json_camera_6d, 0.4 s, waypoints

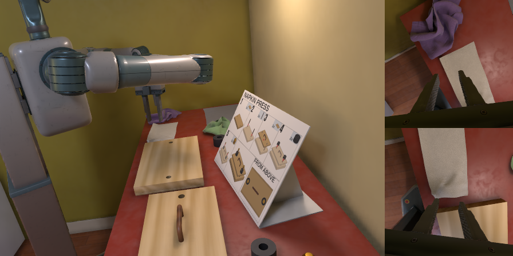R -173 -44 1386, 11 94 33, 95 -1 -31, 46. L -216 -131 1581, 15 91 39, 95 -2 -31, 46. Base. Camera 565, -14 -92 -36
{"right": {"position": [-0.173, -0.044, 1.386], "rotation": [0.292, -0.347, 0.891, 0.949, -0.006, -0.314], "gripper": 0.046}, "left": {"position": [-0.216, -0.131, 1.581], "rotation": [0.275, -0.420, 0.865, 0.949, -0.025, -0.314], "gripper": 0.046}, "base": [0.000, 0.000, 0.000]}

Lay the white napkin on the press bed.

{"right": {"position": [-0.142, -0.046, 1.405], "rotation": [0.734, -0.226, 0.640, 0.678, 0.190, -0.710], "gripper": 0.049}, "left": {"position": [-0.227, -0.111, 1.578], "rotation": [0.702, -0.432, 0.566, 0.681, 0.175, -0.711], "gripper": 0.049}, "base": [0.000, 0.000, 0.000]}
